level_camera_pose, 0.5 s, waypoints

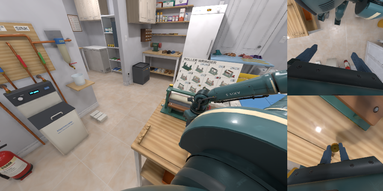R 273 466 362, 0 100 0, 96 0 27, 24. L -241 96 15, 0 100 0, -78 0 -62, 110. Base. Head -39 34. Camera 543, 0 57 82, 100 0 0
R568617341500600500596500527024 L440524254500600500422500438110 B500500500 E500500

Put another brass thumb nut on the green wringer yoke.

R559599364500600500565500576014
